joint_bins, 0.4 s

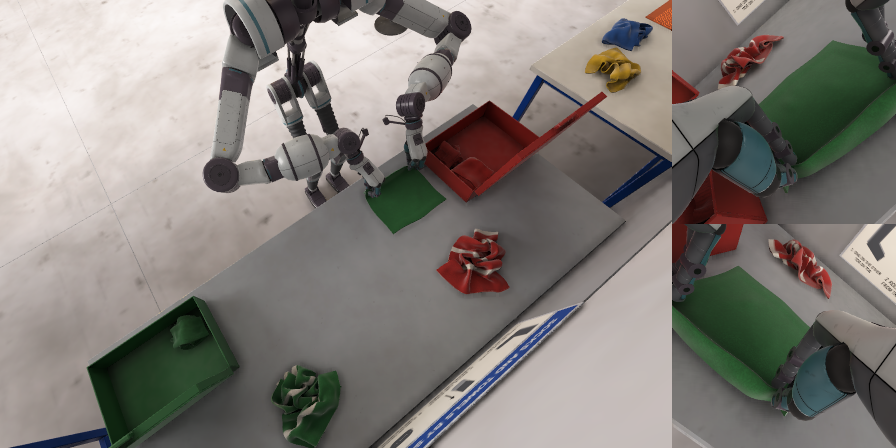R joints 71 48 -77 127 26 -78 70, 577 -90 863, -1 -1 -100, 99 14 -1, 1, tips 21 43 154, 30 63 155, 6 65 154. L joints 67 51 -70 125 29 -72 58, 593 111 863, -1 1 -100, -97 25 1, 0, tips 22 -43 154, 31 -63 155, 7 -62 153. Torso joints 499. Base. Camera 1087 -549 1988, -38 20 -90, 59 80 -7

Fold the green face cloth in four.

138 126 132 124 148 122 124 0 128 128 128 128 128 128 128 128 128 138 123 132 123 147 116 121 0 128 128 128 128 128 128 128 128 128 128 128 128 128
